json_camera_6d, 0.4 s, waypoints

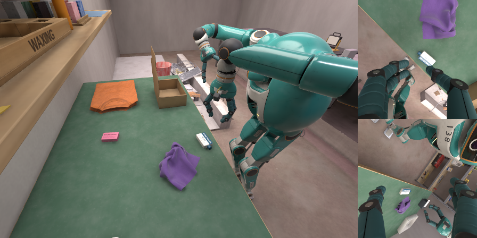R 198 -245 891, 36 93 -4, 71 -30 -63, 126, tips 0 -75 146, 12 74 147, -12 74 147. L 148 -14 629, -2 79 61, -85 -33 40, 34, tips 0 26 146, 12 -25 147, -12 -25 147. Base. Camera 585, 1 -79 -62
{"right": {"position": [0.198, -0.245, 0.891], "rotation": [0.599, -0.203, 0.775, 0.715, -0.301, -0.632], "gripper": 0.126, "thumb": [0.000, -0.075, 0.146], "index": [0.012, 0.074, 0.147], "middle": [-0.012, 0.074, 0.147]}, "left": {"position": [0.148, -0.014, 0.629], "rotation": [-0.521, 0.512, -0.683, -0.853, -0.332, 0.403], "gripper": 0.034, "thumb": [0.000, 0.026, 0.146], "index": [0.012, -0.025, 0.147], "middle": [-0.012, -0.025, 0.147]}, "base": [0.000, 0.000, 0.000]}

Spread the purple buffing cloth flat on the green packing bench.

{"right": {"position": [0.177, -0.215, 0.897], "rotation": [0.503, -0.447, 0.740, 0.835, 0.030, -0.550], "gripper": 0.126, "thumb": [0.000, -0.075, 0.146], "index": [0.012, 0.074, 0.147], "middle": [-0.012, 0.074, 0.147]}, "left": {"position": [0.148, -0.013, 0.629], "rotation": [-0.521, 0.513, -0.682, -0.853, -0.332, 0.402], "gripper": 0.034, "thumb": [0.000, 0.026, 0.146], "index": [0.012, -0.025, 0.147], "middle": [-0.012, -0.025, 0.147]}, "base": [0.000, 0.000, 0.000]}
